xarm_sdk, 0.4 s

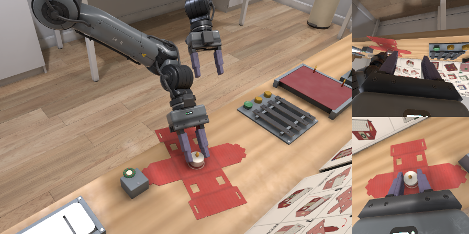R 375 -38 832, 72 -25 -64, -32 -95 0, 36. L 191 177 903, 65 -30 -69, 42 91 0, 64. Base. Camera 712 -428 1411, -55 51 -66, 65 76 4
right.set_servo_cartesian([375.2, -38.2, 831.7, -179.9, -49.9, -19.0])
right.set_gripper_position(322)
left.set_servo_cartesian([191.0, 177.4, 903.3, -180.0, 46.2, 155.2])
left.set_gripper_position(579)
base.move(0.0, 0.0, 0.0)

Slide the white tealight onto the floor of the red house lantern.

right.set_servo_cartesian([374.4, -37.2, 828.0, -179.9, -50.4, -19.5])
right.set_gripper_position(234)
left.set_servo_cartesian([191.0, 177.5, 903.3, -180.0, 46.2, 155.1])
